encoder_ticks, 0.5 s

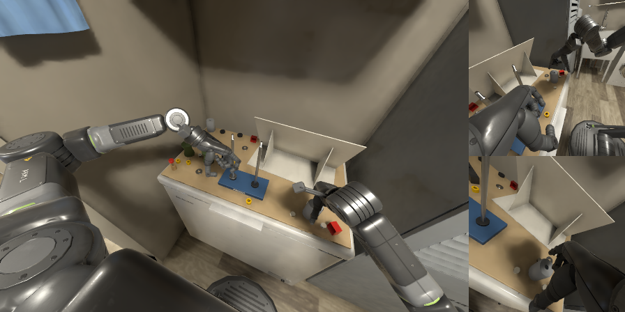R joints 36 27 -45 125 18 -104 53, 417 -108 990, 0 0 -100, 100 0 0, 73, tips 15 -12 123, 16 105 124, 6 46 86, -11 43 89, -22 45 93. L joints 71 72 -73 114 118 -59 -8, 351 195 1074, -38 -33 -87, -65 76 0, 26, tips 16 -19 107, 16 -75 108, 6 -44 74, -10 -40 66, -22 -39 59. Torso joints 384. Base. Head 23 44. Camera 67 34 1480, 66 29 -70, 40 -92 0
2455,2352,1541,3469,2258,869,2646,73,15,-12,123,16,105,124,6,46,86,-11,43,89,-22,45,93,2852,2866,1221,3345,3396,1382,1960,26,16,-19,107,16,-75,108,6,-44,74,-10,-40,66,-22,-39,59,384,0,0,2048,2315,2549

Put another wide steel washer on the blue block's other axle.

2447,2360,1554,3464,2265,887,2646,62,15,-5,124,15,97,125,6,44,74,-10,40,66,-21,39,60,2852,2865,1221,3345,3395,1382,1961,26,16,-18,107,16,-76,108,6,-44,74,-10,-40,66,-21,-39,60,384,0,0,2048,2315,2549
